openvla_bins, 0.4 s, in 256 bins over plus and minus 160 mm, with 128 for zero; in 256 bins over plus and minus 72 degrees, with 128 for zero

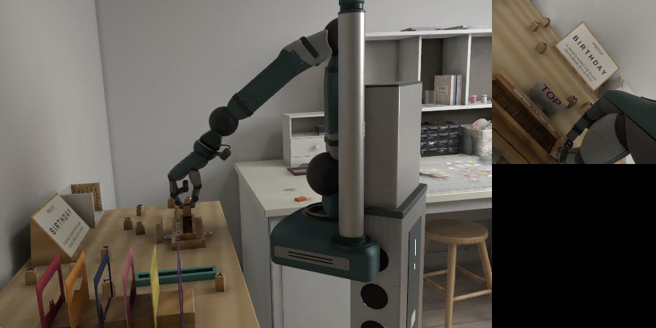R -156 103 1154, 5 95 30, -99 9 -12, 5, tips 16 33 124, 16 60 125, 7 45 64. Base. Camera 1204, -4 -98 -19

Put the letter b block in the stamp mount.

129 135 129 128 128 128 0 128 128 128 128 128 128 128 128 128 128 128 128
